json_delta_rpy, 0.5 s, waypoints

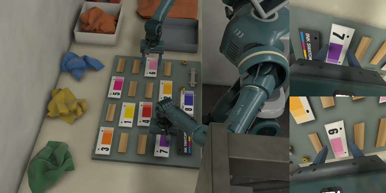R 438 -205 65, -1 0 -100, 100 -4 -1, 66. L 381 269 51, 0 0 -100, 100 -8 0, 57. Base. Camera 439 1241 1334, 1 -69 -72, -100 -4 2

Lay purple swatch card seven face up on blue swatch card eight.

{"right": {"position": {"x": -0.1, "y": 0.1, "z": -0.2}}, "left": {"position": {"x": -36.1, "y": -76.7, "z": 57.6}, "rotation": {"roll": 0.0, "pitch": -0.2, "yaw": 0.9}, "grip": 0.47}, "base": {"forward": -0.2, "left": 0.0, "turn_left": 0.0}}
